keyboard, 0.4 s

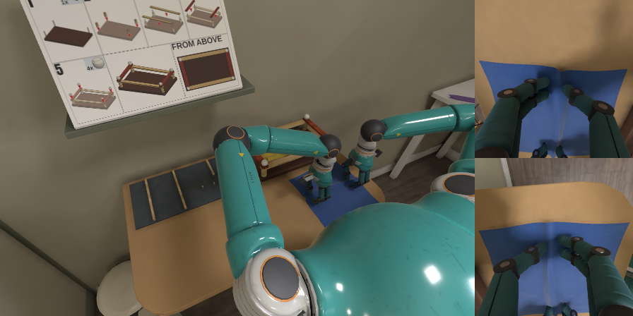R 413 702 594, 1 100 -1, 39 -1 -92, 18, tips 0 -20 146, 12 15 147, -12 16 146. L 257 700 526, 2 100 -1, -39 1 92, 20, tips 0 22 147, 12 -15 147, -12 -15 147. Base. Camera 719, -2 69 72, 100 3 0

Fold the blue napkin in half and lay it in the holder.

R> d3 s5 thumb 0 2 -1 L> d2 f1 s5 x15 thumb 0 -4 -2
